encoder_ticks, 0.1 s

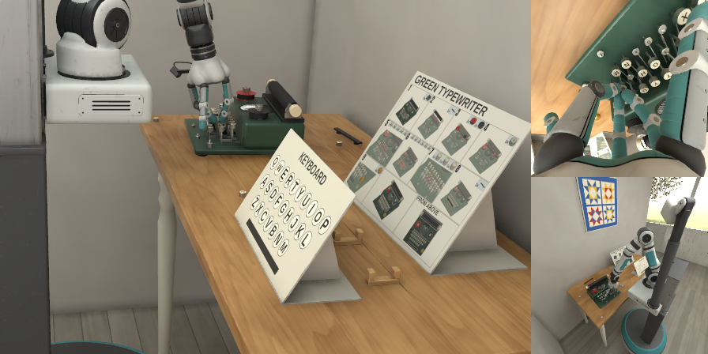R joints -42 13 141 -36 20 86, 369 208 81, 25 -5 -97, 95 -17 26, 5, tips 0 -10 146, 110 -36 132, 7 8 147, -7 8 147, -113 -36 130. Torso joints 669. Base. Camera -42 -1616 580, 27 91 -33, 96 -26 7
1572,2194,3657,1634,2277,3024,5,0,-10,146,110,-36,132,7,8,147,-7,8,147,-113,-36,130,669,0,0,2048

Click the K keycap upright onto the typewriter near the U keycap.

1592,2172,3677,1646,2258,2931,4,0,-10,147,114,-37,128,6,8,147,-5,8,146,-113,-36,129,669,0,0,2048
